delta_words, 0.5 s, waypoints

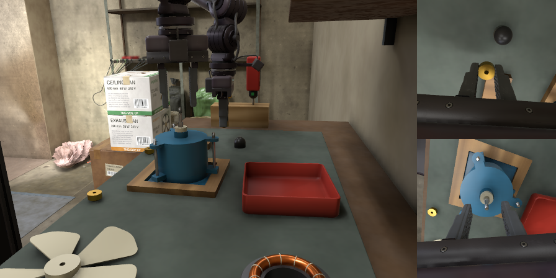R -59 112 638, 0 100 0, 99 0 17, 42. L 35 207 853, 0 100 -1, -13 -1 -99, 22. Base. Camera 1131, -1 29 96, 100 3 0

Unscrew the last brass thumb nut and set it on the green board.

R right 1 down 50 tipaway 0 L right 6 down 40 away 39 cw 1 close 22 B500500500
